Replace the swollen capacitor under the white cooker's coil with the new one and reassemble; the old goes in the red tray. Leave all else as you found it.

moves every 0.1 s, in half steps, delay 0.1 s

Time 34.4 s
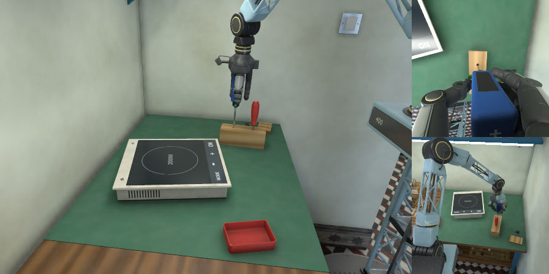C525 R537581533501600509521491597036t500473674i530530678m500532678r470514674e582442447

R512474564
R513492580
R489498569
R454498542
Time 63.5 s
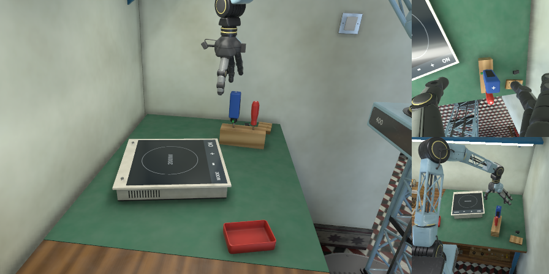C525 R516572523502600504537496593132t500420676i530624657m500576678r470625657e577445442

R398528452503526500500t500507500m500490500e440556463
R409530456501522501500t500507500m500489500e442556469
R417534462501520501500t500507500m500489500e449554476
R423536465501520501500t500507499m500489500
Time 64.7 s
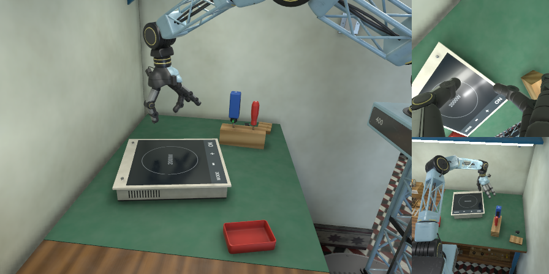C525 R463597498506600505576492564064t500447676i530624657m500534661r470625657e546486431

R428544468500520500500t500511490m500489498
R427544469501520501500t500511486m500490500
R428542471501520501500t500511485
R431540471501518501500t500510490m500495500
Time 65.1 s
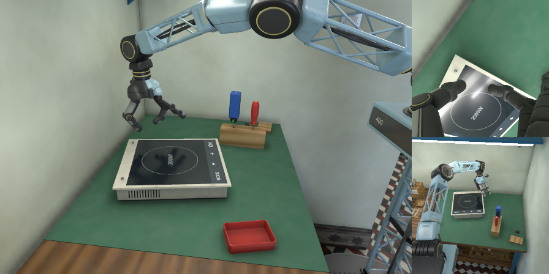C525 R445608490508600505586490550036t500463661i530624657m500522660r470625657e539505434

R441536473500516503500t500508495m500495500
R454528479499512501500t500506499
R472516490499508501500t500506501m500498500
Rt500506501
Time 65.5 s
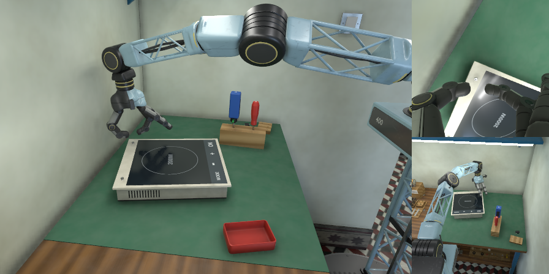C525 R437613486509600504590490543024t500471658i530624657m500518660r470625657e536520441

R497500500t500506501
R500498500t500505500
Rt500505500
Rt500501499m500498499
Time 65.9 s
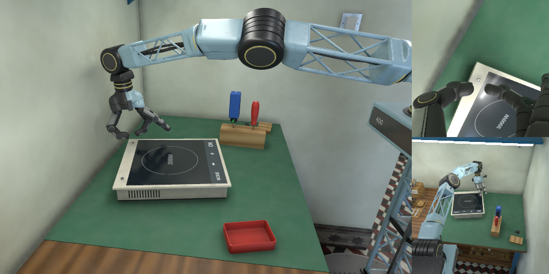C525 R437613486508600504590491543019t500476658i530624657m500518660r470625657e536520441

Rt500503498i500497503m500494497r500496503
Rt500503500i500501500m500501500r500500501
R501498501t500502499i500499500m500498499
Rt500502500i500501499m500503501
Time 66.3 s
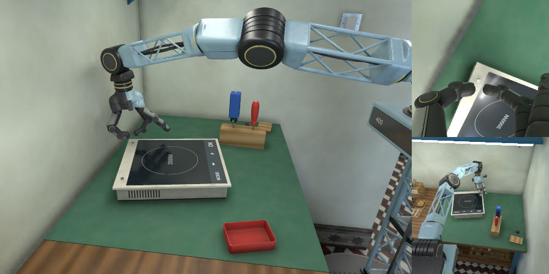C525 R437613486508600503590491543014t500479658i530624658m500516659r470623658e536520441

Rt500501500i500502498m500502501
Ri500503497r500501499
R500502500i500503497
R499516499i500504496
R499530499
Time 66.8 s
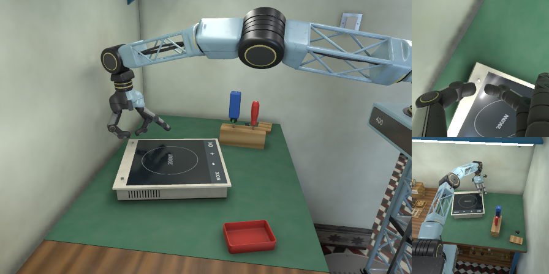C525 R437614486508600504590491543015t500480658i530621660m500518660r470625657e536521441

R499532501
R500522500
R500510500
hold
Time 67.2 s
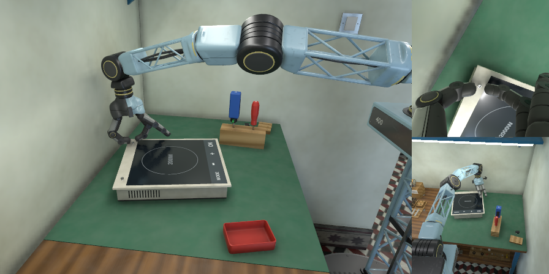C525 R436619486508600504590491543015t500480658i530622660m500518660r470625657e536524442

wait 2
Rt500503500i500503497m500497500
Rt500505500m500495500
hold
Rt500504500m500495500
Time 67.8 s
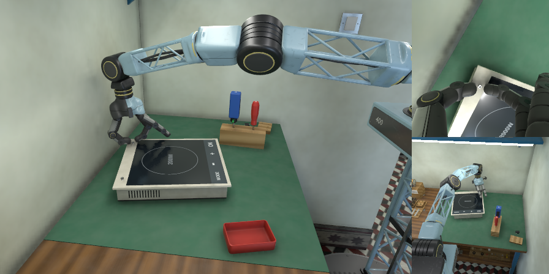C525 R436619486508600504590491543009t500483658i530621660m500515660r470625657e536524442

Rt500503500m500495500
Rt500503500m500495500
Rt500504500m500495500
Rt500500499m500498499
